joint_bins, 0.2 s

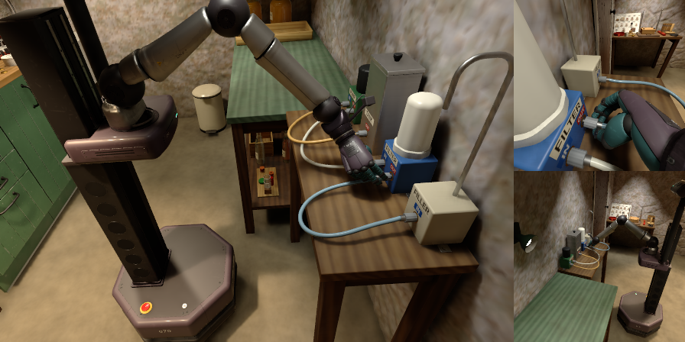R joints 3 63 0 73 97 -38 -8, 745 -158 848, 62 -5 -78, -7 -100 0, 11, tips 10 30 124, 25 57 125, 6 55 125, -10 41 57, -22 41 52. Torso joints 680. Base. Camera 435 -796 1402, -3 78 -62, 100 -1 -7

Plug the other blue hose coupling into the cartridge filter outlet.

126 131 130 121 135 118 125 1 128 128 128 128 128 128 128 128 128 128 129 127 128 128 128 128 128 128 128
